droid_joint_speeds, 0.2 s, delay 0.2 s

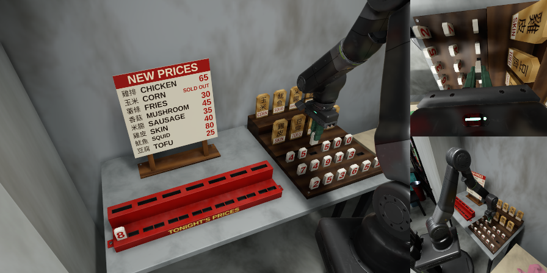R joints -16 35 101 0 43 -94, 481 54 80, 0 0 -100, 93 36 0, 11. Torso joints 490. Base. Camera -294 399 685, 79 5 -61, 3 -100 -5

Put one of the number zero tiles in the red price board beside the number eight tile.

[-0.54, -0.12, 0.16, 0.00, -0.04, 0.54, 1.00, 0.000, 0.000, 0.000, 0.00]
